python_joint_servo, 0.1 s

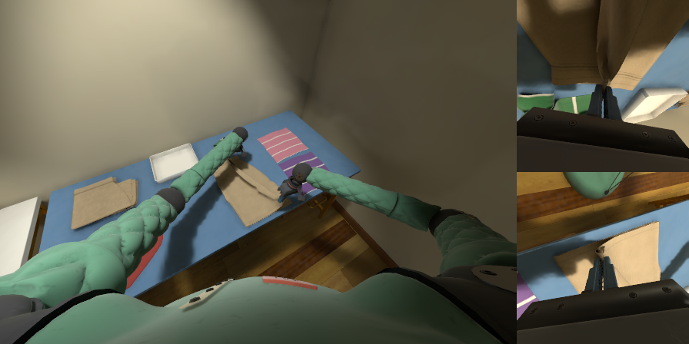R joints 30 48 -62 112 68 -71 27, 561 -149 878, -12 38 -92, -41 82 40, 4. L joints 43 10 -48 63 12 -101 60, 897 142 860, 6 46 -89, -48 79 38, 5. Torso joints 915. Base. Camera 139 -6 1667, 61 -4 -79, -6 -100 0
right.servo_j([0.531, 0.841, -1.085, 1.962, 1.180, -1.234, 0.466])
right.gripper.move(0.004)
left.servo_j([0.747, 0.180, -0.834, 1.095, 0.201, -1.768, 1.052])
left.gripper.move(0.005)
torso.move(0.915)
base.move(0.000, 0.000, 0.000)

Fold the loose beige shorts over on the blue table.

right.servo_j([0.522, 0.838, -1.084, 1.874, 1.236, -1.223, 0.384])
right.gripper.move(0.003)
left.servo_j([0.768, 0.126, -0.847, 0.983, 0.181, -1.729, 1.059])
left.gripper.move(0.003)
